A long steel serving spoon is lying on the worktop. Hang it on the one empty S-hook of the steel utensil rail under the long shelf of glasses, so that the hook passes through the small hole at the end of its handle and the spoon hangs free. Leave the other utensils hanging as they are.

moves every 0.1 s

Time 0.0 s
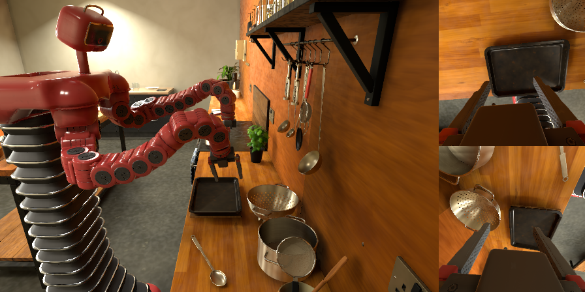C520 R507614477520590539402516512080e449572443 L508615563500600500499500400080e462553580

R499499500 L499499500
R499497501 L499497501
R499491501e502492500 L499491500e502492499
R498483501e501484500 L498483500e501484499
R498474501e502476500 L498475500e502476498
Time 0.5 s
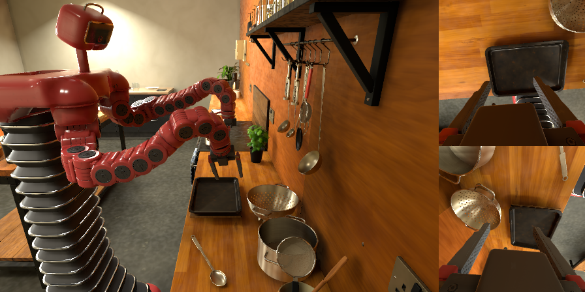C520 R507611477519590539402516512080e449569443 L509612563500600500499500400080e462550580

R498469500e503473499 L498469501e502471499
R499469500e504473500 L499469501e503471499
R499471500e503473500 L499471500e502471498
R499475500e502476500 L499476500e502475498
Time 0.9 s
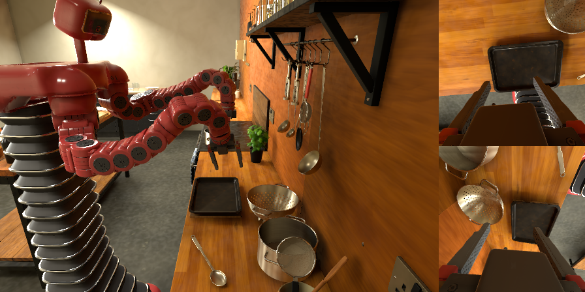C520 R507601477520590539402516512080e449560443 L508602564500600500499500400080e463541580

R499477500e502478500 L498477500e502477499
R499476500e502477500 L498476500e502476499
R499475500e502475500 L498474500e502475499
R498473500e502473500 L498472501e502472499
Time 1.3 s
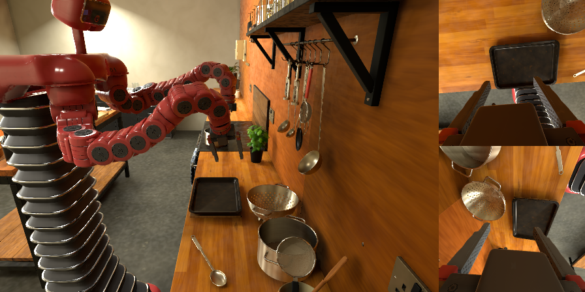C520 R507593477520590539402516512080e449551443 L508593563500600500499500400080e463532580

R498473500e501473500 L498473501e502472499
R498476500e500475500 L499476501e501474499
R499483501e500481500 L499483500e502480499
R499491501
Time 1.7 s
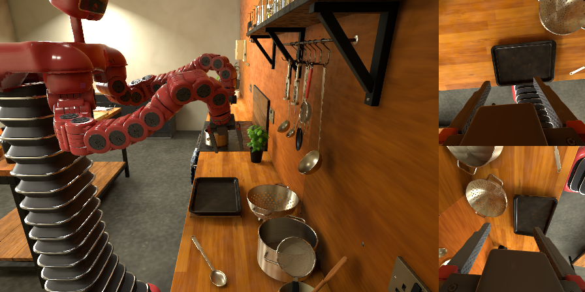C520 R507585477520590539402516512080e449543443 L508585564500600500499500400080e462523580

hold
hold
hold
hold
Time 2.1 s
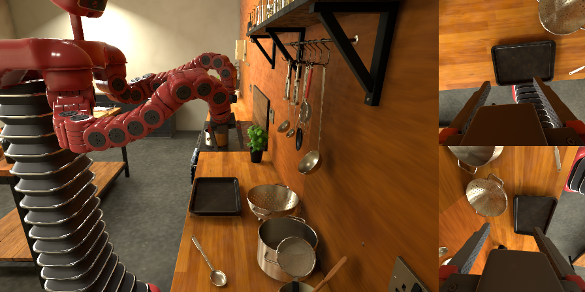C520 R507584477519590539402516512080e449542443 L508585563500600500499500400080e462523580

hold
hold
hold
R499500499500498499500
R500502499499496498500
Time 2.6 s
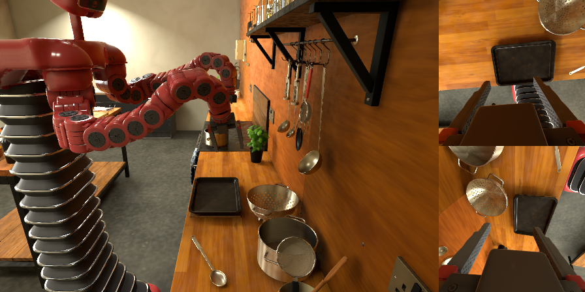C520 R507584477520590539402517511080e449542443 L508585563500600500499500400080e462523580

R502504497499493498500
R503505497498491497500
R503507496498489497500e509504499
R504509495497486496500e509505500
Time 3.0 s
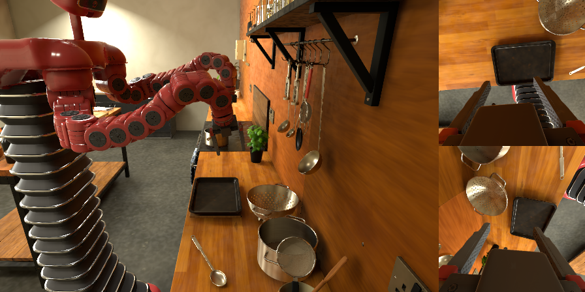C520 R508586475518590539402520499080e450542443 L508585563500600500499500400080e462523580

R504512494497484495500e510508499
R506513494497482494500e511508499
R506515493497480494500e512507498
R506516493497478493500e513507497
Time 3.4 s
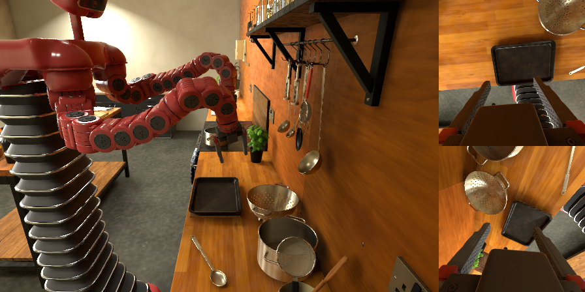C520 R511592473515590540406526477080e454545442 L508584563500600500499500400080e462523580

R505519492497476492500e511508496
R505521491497474492500e511510499
R505522492497473491500e512510498
R505523491497471491500e514509499
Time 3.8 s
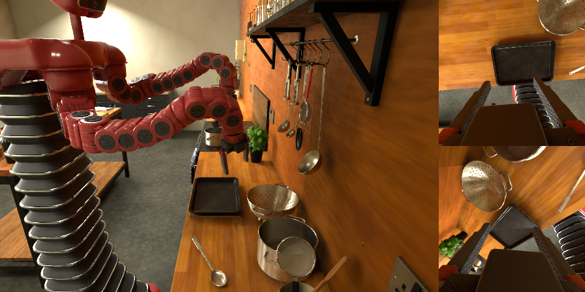C520 R513600470511590542422533448080e457549441 L508585563500600500499500400080e462523580

R503525491497470490500e512512499
R502527491497468489500e512512499
R500529492498467489500e511515501
R499530493498466489500e512512501
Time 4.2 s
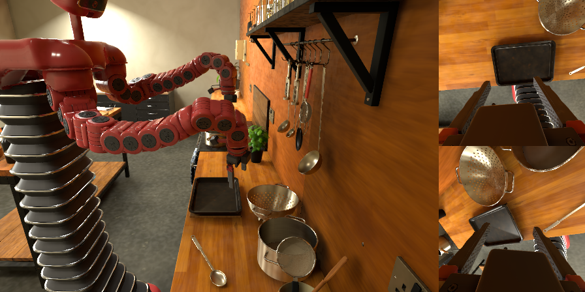C520 R514610467506590543453540421080e461554440 L508584563500600500499500400080e462523580

R497531493499465489500e511513502
R496532492499465488500e511514500
R494532492500464487500e509516500
R492532492501464487500e508515501
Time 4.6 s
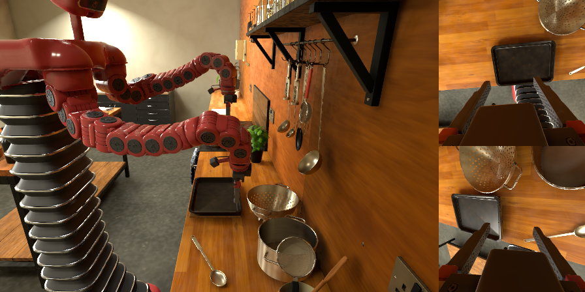C520 R513622464499590544496544410080e464560440 L509585563500600500499500400080e462523580

R490531493501463487500e507513502
R488531493501464487500e507512502
R486531493502464487500e506512502
R485530492503464487500e505511503
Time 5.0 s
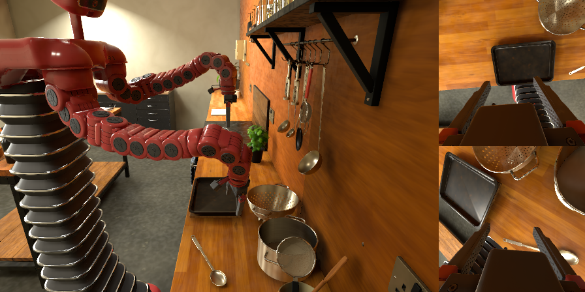C520 R509633461494589545542543420080e465566441 L508584563500600500499500400080e462522580

R483529493503464487500e504511503
R482526493503465487500e504510504
R480525493503466488500e502507504
R479524493504467488500e501506504
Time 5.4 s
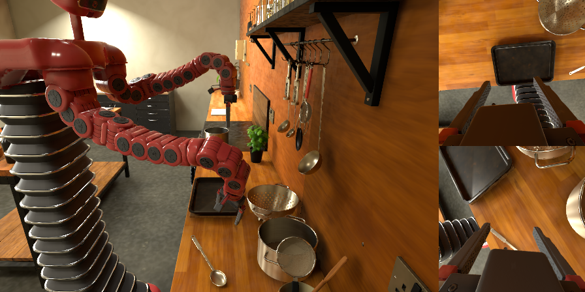C520 R503643458488589545577537448080e465571441 L508585563500600500499500400080e462523580

R479522493504468488500e501505504
R478521494505469488500e500505504
R478519494505471489500e498504503
R479516494505472489500e498502502
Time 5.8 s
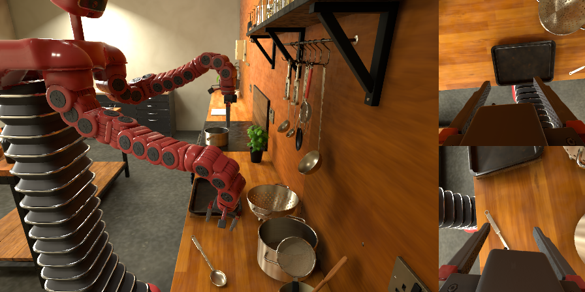C520 R496651456484588545595527482080e464575442 L509585564500600500499500400080e462523580

R480513494504474489500e498502504
R480512494504476490500e497503503
R481511494504477491500e496504501
R483509494504479491500e496503500
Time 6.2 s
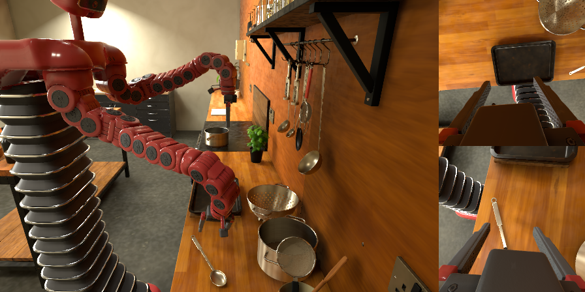C520 R490656454481587545598515512080e462576443 L508585564500600500499500400080e462523580

R484508495503481492500e497502502
R485506495503483493500e496502501
R486505497503485494500e497503500
R487504496502487494500e498502501
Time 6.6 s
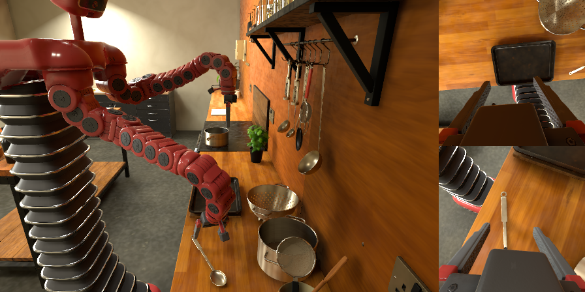C520 R486659452480587544594505533080e461577444 L508585564500600500499500400080e462523580

R489503498502489495500e498502501
R491502498501492496500e499503501
R493501499501494498500e500502499
R495500499501496499500
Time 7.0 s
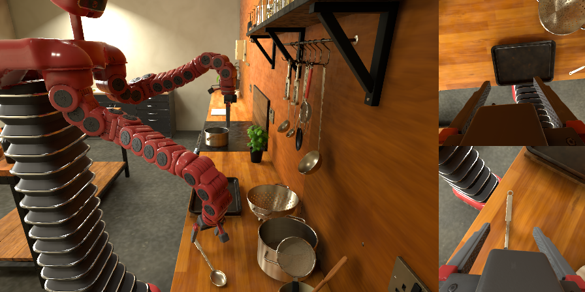C520 R483660451479588544591501542080e459577445 L508585563500600500499500400080e462523580

hold
hold
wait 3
R498498501
R497497502
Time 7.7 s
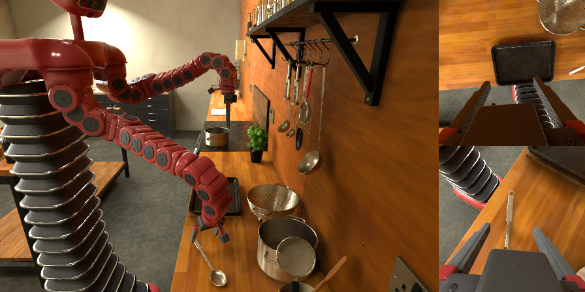C520 R483660451479587544590500543080e459577444 L508585564500600500499500400080e462523580

R496497502
hold
hold
hold
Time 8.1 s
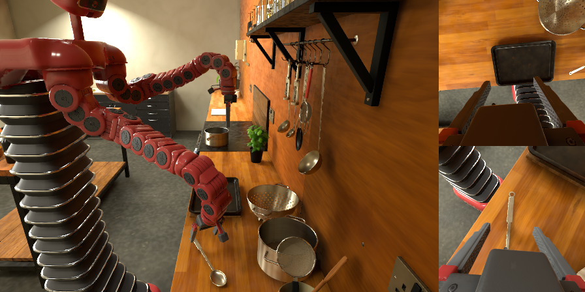C520 R482660451479587544590500543080e459577445 L508584563500600500499500400080e462523580

R497504503500500500460e503497501
R495511506500500499460e505499503
R491522512500500499460
R487530515
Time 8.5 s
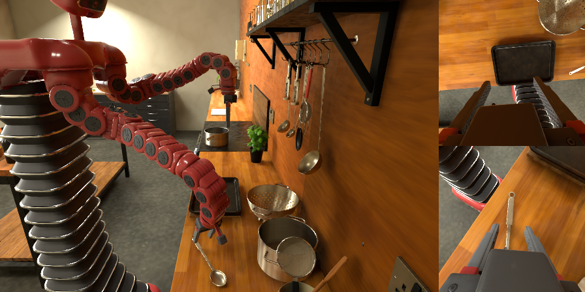C520 R481665454479587544590500543040e460577446 L509585564500600500499500400080e462523580

R486533517
R488530515
R491523512
R495515508
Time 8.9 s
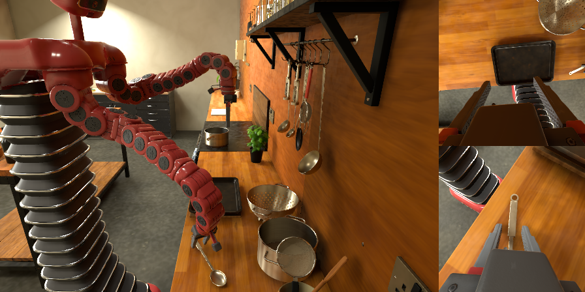C520 R477675459479587544590500543036e459583449 L508584563500600500499500400080e462523580

R498507505
hold
hold
hold
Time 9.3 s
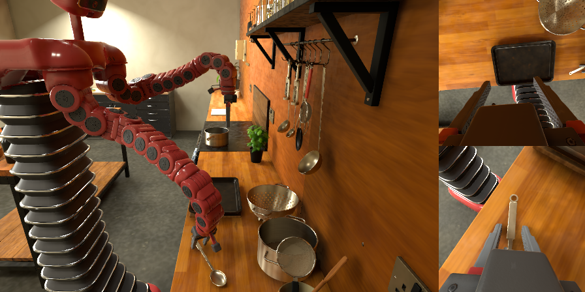C520 R477677460480587544590500543036e459584450 L508584564500600500499500400080e462523580

hold
hold
R499499499
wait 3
R499500500500500500464
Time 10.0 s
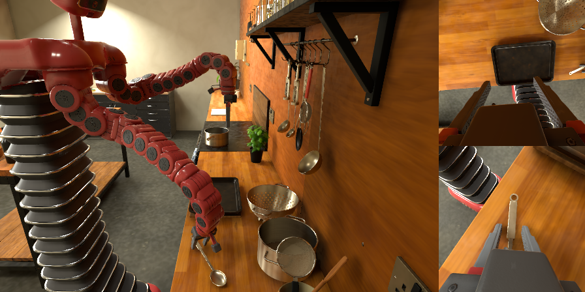C520 R477677460480587544590500543036e459584450 L508585563500600500499500400080e462523580

hold
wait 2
R498499500
hold
hold
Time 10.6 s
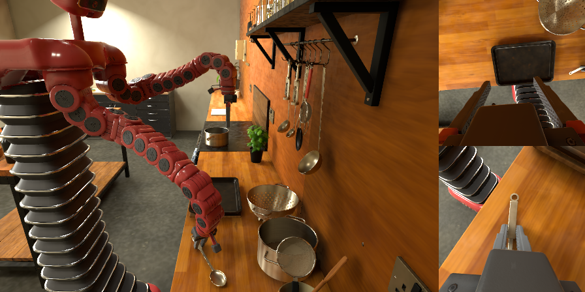C520 R477677460479587544590500543015e459585450 L508585564500600500499500400080e462523580

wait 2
R499500500e496508501
Re492514502
Re490518501
Re488518500
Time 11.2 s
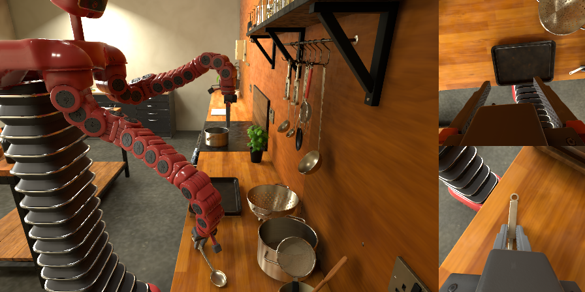C520 R477677459479587544590500543015e457587450 L509585564500600500499500400080e462523580

R499499501e488518498
Re488517497
Re489516495
R498497501e491513494
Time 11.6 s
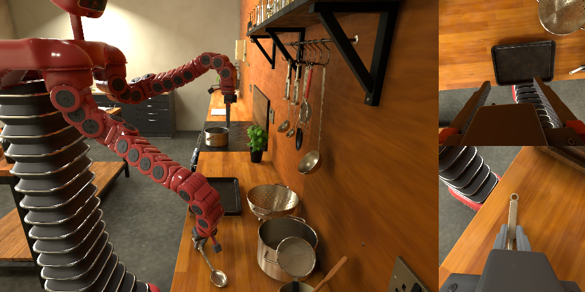C520 R477677459479588544590500543015e452593450 L508585564500600500499500400080e462523580

R498492501e491509494
R499482501e490503494
R498470502501501500500
R502458504502503499500
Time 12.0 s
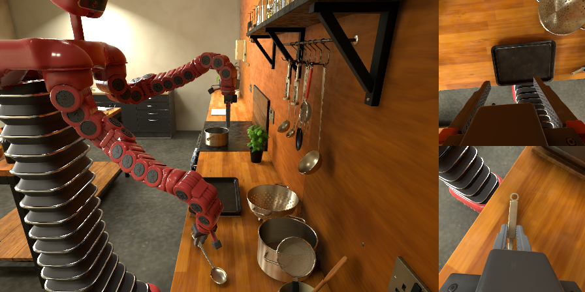C520 R477672460480588544590500543015e448596448 L509585564500600500499500400080e463523580

R506449505505507498500
R511446507508511496500e493471492
R517445510510515494500e493468496
R521445512511517493500e491471496
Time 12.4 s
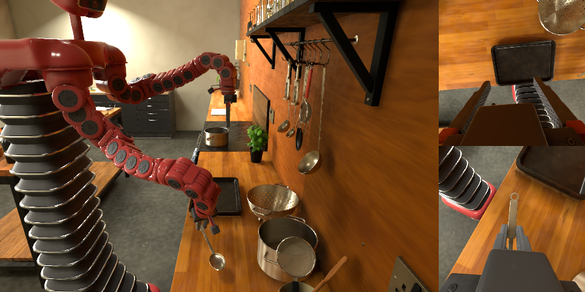C520 R481655462489585552594493532015e443587444 L508584563500600500499500400080e463523580

R522447512511518493500e483485485
R522447511512518493500e478495475
R521447511513518492500e475501471
R519447510513519492500e475502471
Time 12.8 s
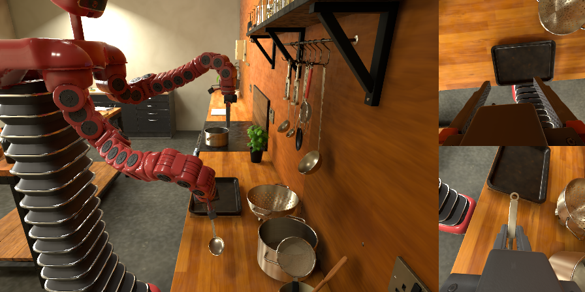C520 R489636466509578562598482509015e436583438 L508584564500600500499500400080e463523580

R520447510513519492500e478503474 L498499500
R521446510513519492500e481503477
R521447510513518492500e483505481
R521446510513518492500e487505484
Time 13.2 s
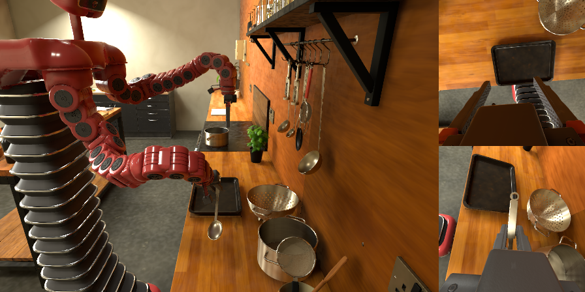C520 R497618469530567568595473484015e428583430 L508584563500600500499500400080e462523580

R521446509513518492500e489506488 Le502498499
R521446508514519492500e492506491 Le503498499
R521445507513519492500e493504495 Le503499499
R521445507513519491500
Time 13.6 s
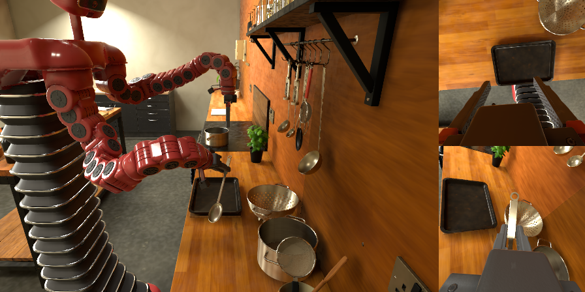C520 R505600472550554568587470460015e425584426 L508584563500600500499500400080e463523580

R522445507512519491500
R521446506512519491500e497494503 Le503499499
R521445506512518492500e499493504
R520445505513518491500e503493506 Le502501499
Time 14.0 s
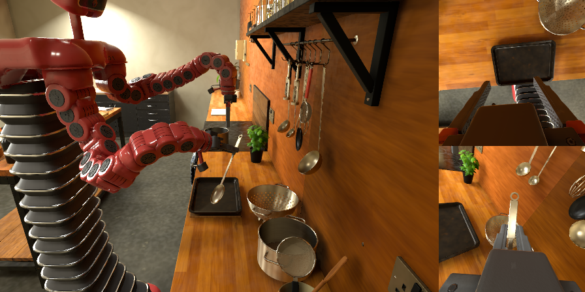C520 R512582475569540560572469438015e423581427 L508584563500600500499500400080e463523580

R520445506513518491500e504490508 Le502500499
R520446506512519491500e506488511 Le502498499
R520445506512519491500e510486514 Le501497499
R519444505512518491500e514487517 Le501497499
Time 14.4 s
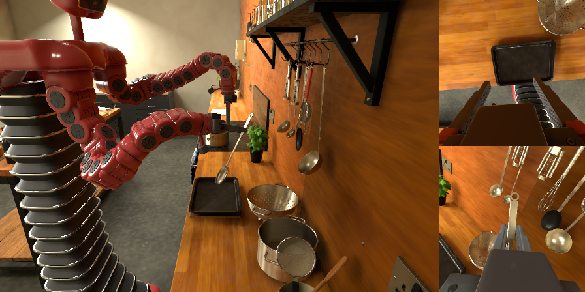C520 R520564477584525548553474419015e425576430 L508584563500600500499500400080e463523580

R519444505512518491500e519489521 Le501497499
R518444506511518491500e525489526 Le501497499
R518444505511519492500e526487530 Le500498499
R518445504512519492500e526483533
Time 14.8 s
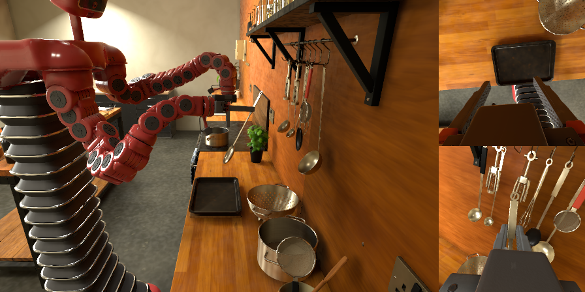C520 R527545479595511530532482407015e432572437 L508584563500600500499500400080e462522580

R517446504512519492500e526479536
R517448504511518492500e525479540 Le501498499
R514448504510517492500e527482546 Le500496499
R511457503509515493500e527489546 Le500499499
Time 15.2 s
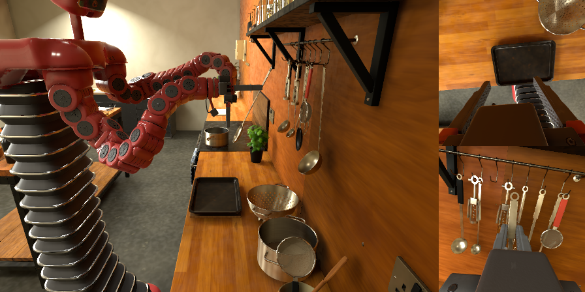C520 R534527480599499511510493401015e441564450 L508585563500600500499500400080e462522580

R508469502507512495500
R505480502505508497500
hold
hold
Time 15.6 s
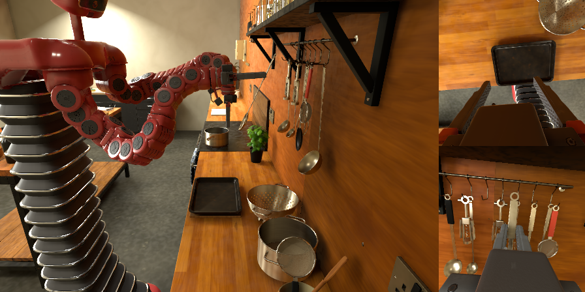C520 R537518481600494499499500400015e447562460 L508585564500600500499500400080e462522580

R498499498
hold
hold
hold
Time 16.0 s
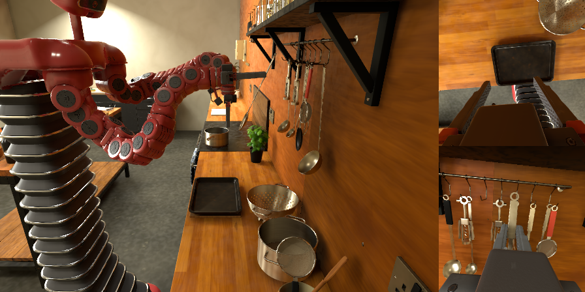C520 R537518481600494499499500400015e447562460 L508585564500600500499500400080e462522580

R502499509500499500500
R504498518500498500500
R507497530500496500500
R508497537500495500500
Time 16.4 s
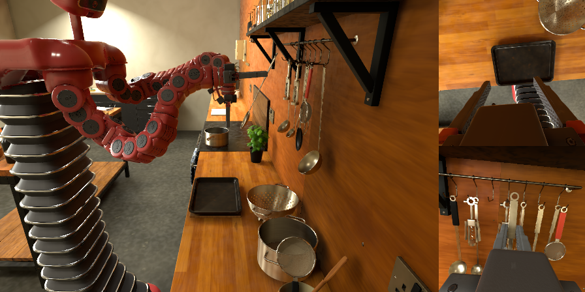C520 R539518487600494502502500400015e448562464 L508585563500600500499500400080e462522580

R510497539500494500500
R512497537499495500500
R514497529499496500500
R515498521500497500500
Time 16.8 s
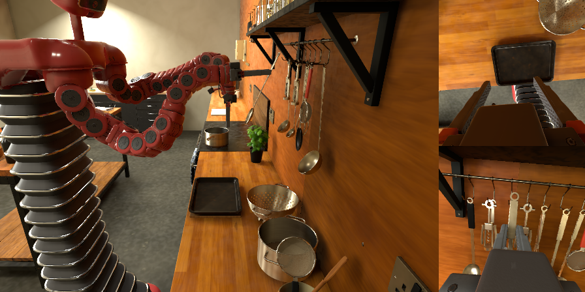C520 R544518500600495508508499400015e452561475 L508585564500600500499500400080e462522580

R513499511
R512502504
R509502502
R508502501
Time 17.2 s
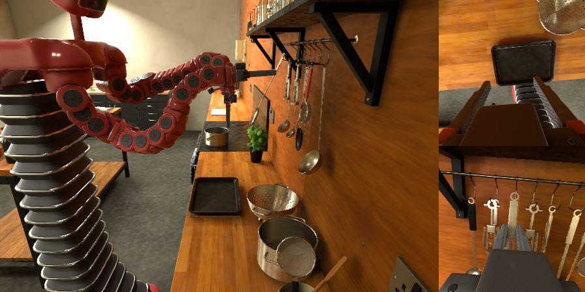C520 R549519502599495509509500400015e454562480 L508585564500600500499500400080e462522580

R508503500
R508503500
R507503500
R505502500
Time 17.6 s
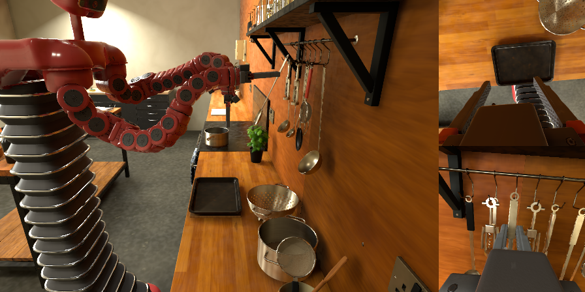C520 R553520502599495509509500400015e456562482 L508585564500600500499500400080e462522580

R504503500
R504504500
R504505499
R504505499
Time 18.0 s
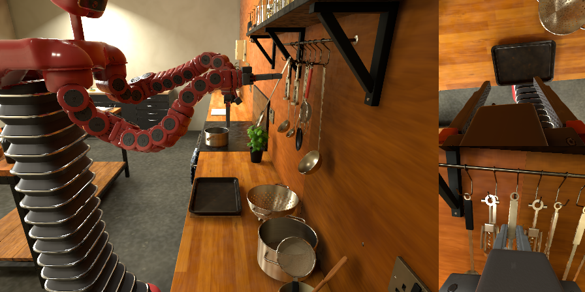C520 R555522502599494509509500400015e456563483 L508585564500600500499500400080e462522580

R503506498
R503506499
R504504499500500498500
R506501500500500496500
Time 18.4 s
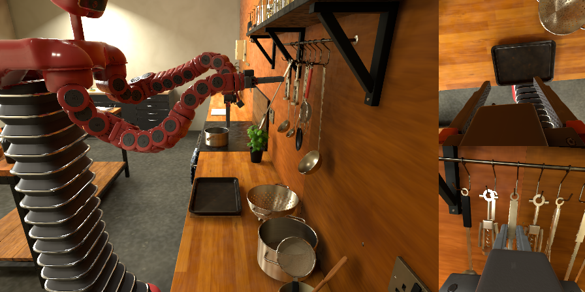C520 R557524502599494509509500400015e457565484 L508585564500600500499500400080e462522580

R507499500501500493500
R507499500501500491500
R508500499501500490500
R508500499501500489500
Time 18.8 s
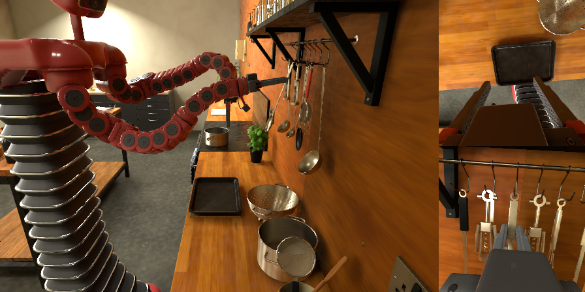C520 R560525502598483509509500400015e457569485 L508585564500600500499500400080e462522580

R507499500501500488500
R506500500501500488500
R505501500501500489500
R504500501501500489500
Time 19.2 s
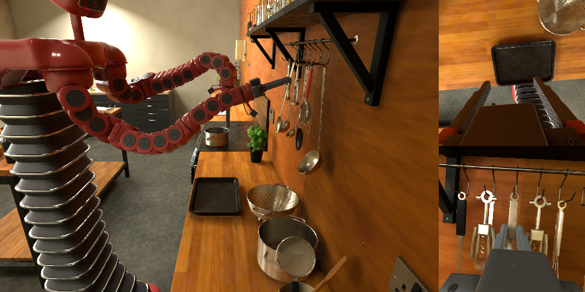C520 R563525502595470509509499400015e458574487 L508585564500600500499500400080e462522580

R505501500502501490500
R504501500501501491500
R503500500501500492500
R501499500501500493500
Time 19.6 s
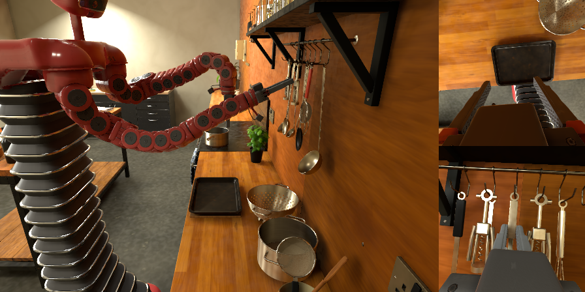C520 R565526502591459509509499400015e458576491 L508585564500600500499500400080e462522580

R501500499501500495500
R500500499501501496500
R499500499
hold
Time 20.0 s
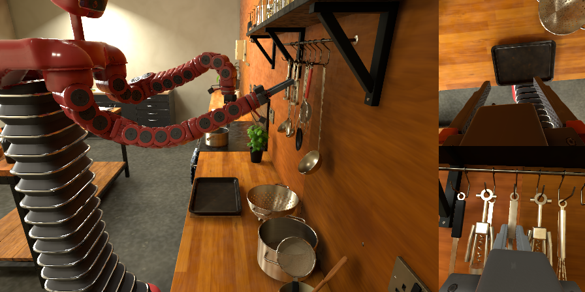C520 R566526502589455508509500400015e458575494 L508585564500600500499500400080e462522580

hold
hold
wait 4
R498499498
hold
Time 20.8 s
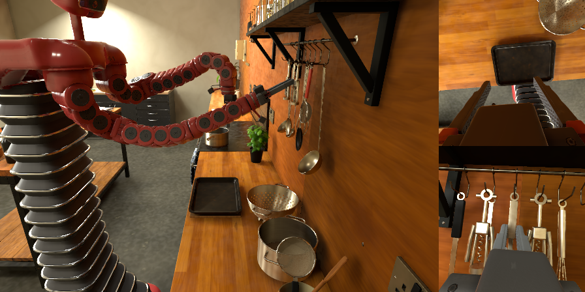C520 R566526503589455508509500400015e458574495 L508585564500600500499500400080e462522580

hold
hold
R497499500
hold
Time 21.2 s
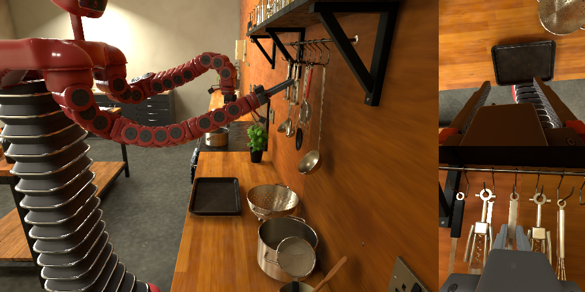C520 R566526502589455508509500400015e458574494 L508585564500600500499500400080e462522580

R497499500500499500510
R498499499500500500507
hold
hold
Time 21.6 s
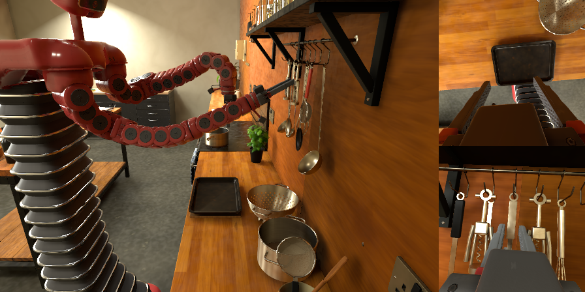C520 R566526502589455508509500400025e458575494 L508585564500600500499500400080e462522580

R496499500500499499500
R493500500499498498500
R489501498499497497500
R484502498498495496500
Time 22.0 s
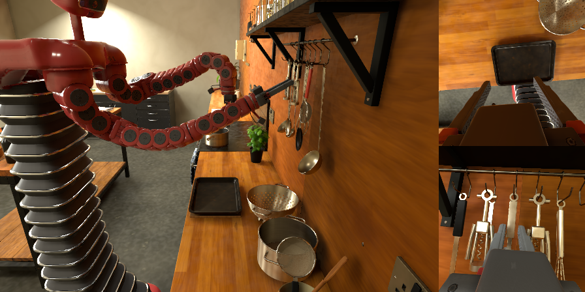C520 R564526502588454510511498401022e458577492 L508585564500600500499500400080e462522580

R478502498498494494500
R474504496497492494500
R476505498497493494500
R483502499
